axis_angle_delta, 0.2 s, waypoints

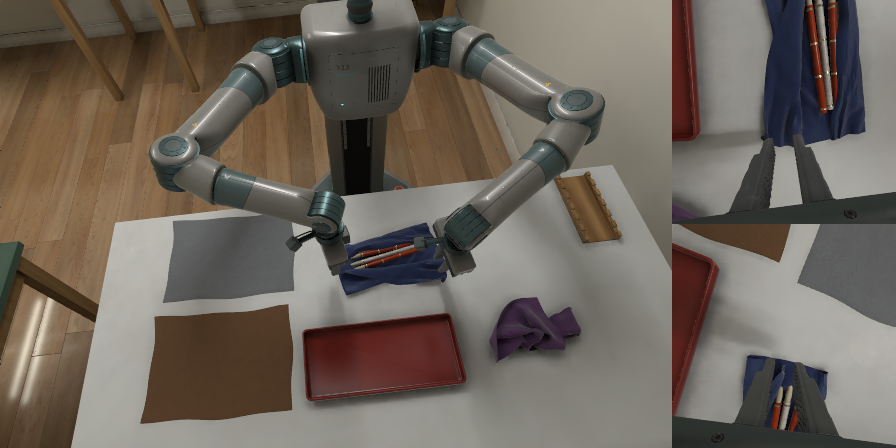R 591 -145 943, 0 0 -100, -98 -21 0, 24. L 618 130 941, -17 0 -98, -97 -16 17, 24. Base. Camera 1057 -133 1934, -51 1 -86, 11 99 -6

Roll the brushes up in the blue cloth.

right position: -0.2 0.9 -1.0; rotation: 0.05 0.02 1.00 0.7
left position: 0.8 -0.1 -1.6; rotation: -0.06 -0.95 -0.31 4.9; gripper: 2.1
base: 0.0 0.0 0.0
